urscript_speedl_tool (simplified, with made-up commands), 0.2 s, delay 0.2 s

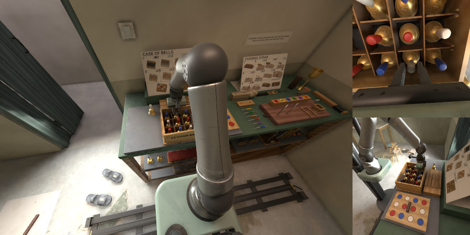R 1 592 527, 0 100 0, -98 0 -19, 26. Camera 702, 0 78 63, 100 0 0

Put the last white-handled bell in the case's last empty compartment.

speedl(in_tool([-0.068, 0.111, -0.107, 0.00, 0.00, 0.00]), a=5)
rq_move(195)
